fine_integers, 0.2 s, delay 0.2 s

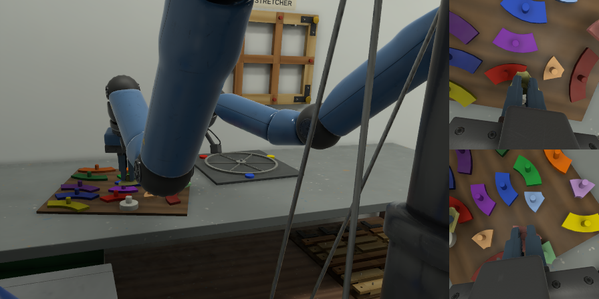R 684 126 80, 35 44 -83, 78 -62 0, 10. L 618 248 76, 19 -6 -98, -29 -96 0, 10. Base. Camera -367 380 409, 90 -36 -26, -36 -93 4
68372,12559,8039,-25056,-12064,-7715,981,61785,24819,7636,30616,-4549,3097,1027,0,0,0

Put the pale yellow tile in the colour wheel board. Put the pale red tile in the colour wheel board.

66560,10921,8011,-22378,-15473,-6895,0,69239,27277,7736,31306,227,3281,0,-7,-2,1
